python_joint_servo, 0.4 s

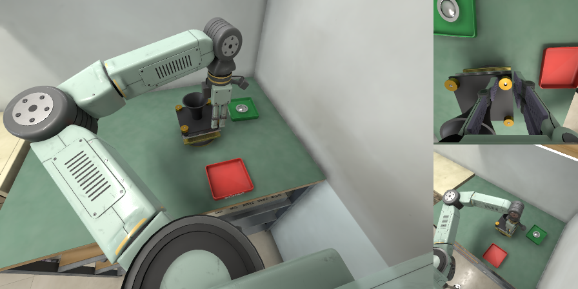R joints -39 102 76 113 76 99 16, 643 -133 120, 4 4 -100, -100 3 -3, 31. Torso joints 605. Base. Head -15 52. Camera 228 -20 528, 60 -16 -79, -26 -96 0
arm.servo_j([-0.685, 1.786, 1.330, 1.974, 1.321, 1.733, 0.273])
arm.gripper.move(0.031)
torso.move(0.605)
base.move(0.000, 0.000, 0.000)
head.move(-0.266, 0.905)

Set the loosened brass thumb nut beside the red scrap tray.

arm.servo_j([-0.692, 1.801, 1.340, 1.973, 1.307, 1.715, 1.184])
